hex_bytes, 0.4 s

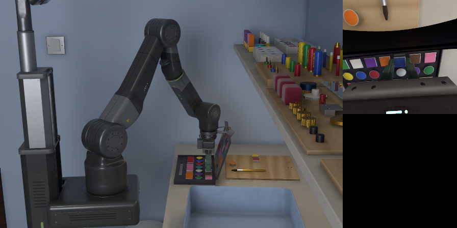R 138 694 1821, 0 100 0, -7 0 -100, 27. Base. Camera 731, 0 25 97, 100 2 0

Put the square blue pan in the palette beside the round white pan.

7FD7FE84D800800800FFF800800800
